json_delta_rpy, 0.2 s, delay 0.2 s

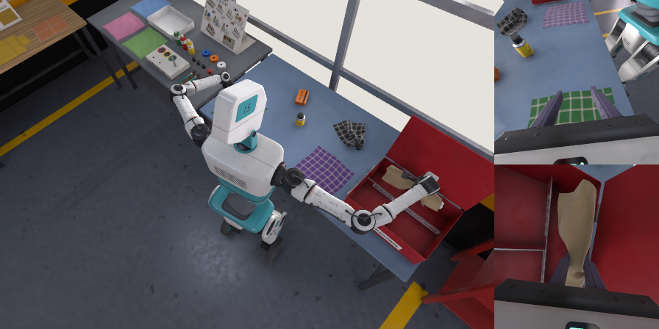R 400 -722 160, 46 -4 -89, 86 -23 46, 31. L 441 261 69, -15 -65 -74, -97 23 0, 70. Base. Camera -461 -442 1489, 37 32 -87, 53 -84 -8

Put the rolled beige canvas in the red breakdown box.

{"right": {"position": {"x": 3.4, "y": -1.6, "z": -15.1}, "rotation": {"roll": 0.1, "pitch": -1.3, "yaw": 0.0}, "grip": 0.17}}
